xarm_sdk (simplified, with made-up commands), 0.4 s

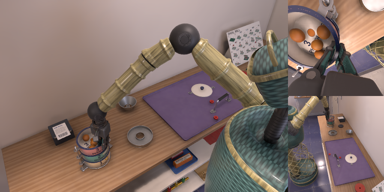R 656 281 160, 2 1 -100, -91 -42 -3, 11. Base. Camera -46 583 1087, 59 -49 -65, -65 -76 -3
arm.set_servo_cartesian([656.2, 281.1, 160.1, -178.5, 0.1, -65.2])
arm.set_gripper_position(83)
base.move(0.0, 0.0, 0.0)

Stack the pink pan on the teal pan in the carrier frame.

arm.set_servo_cartesian([655.5, 281.4, 156.1, -178.3, 0.5, -65.3])
arm.set_gripper_position(183)
